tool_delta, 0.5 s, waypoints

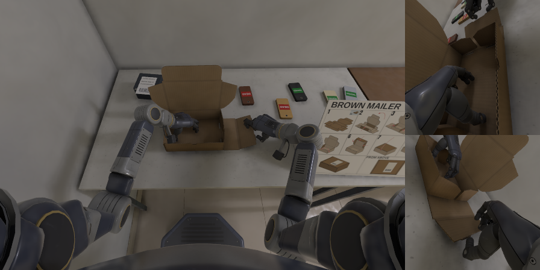R 210 643 396, -18 94 28, -71 -32 63, 27, tips 16 18 106, 16 77 108, 6 44 74, -10 40 66, -22 39 60. L -72 666 402, 1 100 1, -85 1 -52, 80, tips 14 3 124, 24 -94 126, 6 -92 125, -10 -41 64, -21 -39 58. Base. Head 0 59. Camera 682, 0 86 51, 100 0 0

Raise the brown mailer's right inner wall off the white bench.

R519529481483516505499t504501499i500500499m500500500r500500499l500500499 L502502511500501500499t501497501i500500500m500498501r500500499l501500499 B500500500 E500500
